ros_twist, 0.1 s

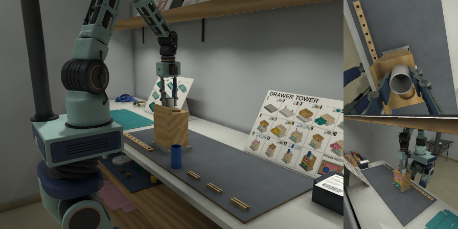R 452 186 217, 1 -1 -100, 100 0 1, 43. Base. Camera -213 -849 466, 53 81 -24, 83 -55 -1

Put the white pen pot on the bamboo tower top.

twist: {linear: {x: 0.000, y: 0.000, z: 0.000}, angular: {x: 0.00, y: 0.00, z: 0.00}}
gripper: {position: 0.058}
cmd_vel: {linear: {x: 0.000, y: 0.000}, angular: {z: 0.00}}
